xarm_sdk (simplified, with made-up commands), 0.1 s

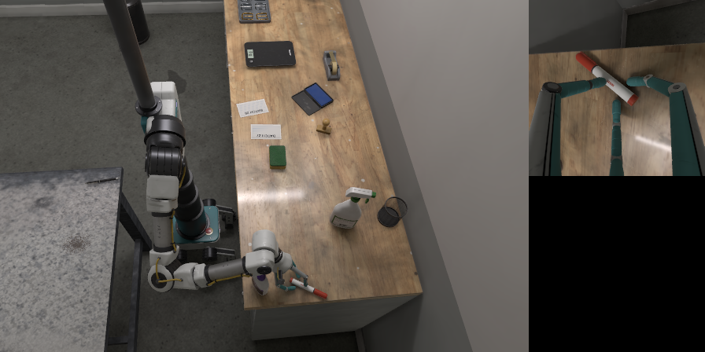R 471 -531 1033, 47 -27 -84, -73 42 -54, 40, tips 0 -27 200, 23 12 199, -23 13 199. Base. Camera 240 -888 2523, 8 48 -87, 100 -8 5
arm.set_servo_cartesian([471.1, -531.3, 1033.0, -147.1, 0.2, -119.6])
arm.set_gripper_position(196)
arm.move_thumb(0.0, -27.1, 199.6)
arm.move_index(23.1, 12.4, 199.2)
arm.move_middle(-23.1, 12.6, 199.2)
base.move(0.0, 0.0, 0.0)

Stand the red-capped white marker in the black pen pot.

arm.set_servo_cartesian([471.1, -532.3, 1028.1, -147.1, 0.2, -119.6])
arm.set_gripper_position(202)
arm.move_thumb(0.0, -27.5, 199.7)
arm.move_index(23.0, 13.8, 199.7)
arm.move_middle(-23.5, 13.2, 199.7)
base.move(0.0, 0.1, 0.0)
